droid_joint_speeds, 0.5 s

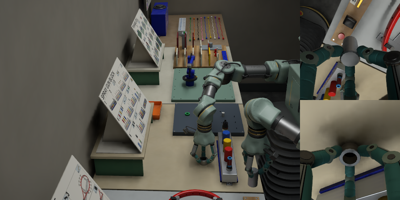R joints 99 -7 -108 69 -101 90 21, 512 106 2, 1 0 -100, -91 -42 -1, 29, tips 0 -23 146, 19 11 146, -19 11 146. L joints 120 74 -96 111 -127 139 40, 379 422 172, 0 0 -100, 57 82 0, 26, tips 0 21 146, 18 -10 146, -18 -10 146. Torso joints 299. Base. Camera 693 1539 1037, 2 -89 -46, -100 0 -5

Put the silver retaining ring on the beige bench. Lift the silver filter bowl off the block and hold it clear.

[0.00, 0.00, 0.00, 0.00, 0.00, 0.00, 0.00, 0.73, 0.000, -0.039, 0.014, 0.050, 0.027, 0.023, -0.049, 0.027, 0.023, 0.00, 0.00, 0.00, 0.00, 0.00, 0.00, 0.00, 0.92, 0.000, 0.000, 0.000, 0.000, 0.000, 0.000, 0.000, 0.000, 0.000, 0.000, 0.000, 0.000, 0.000]
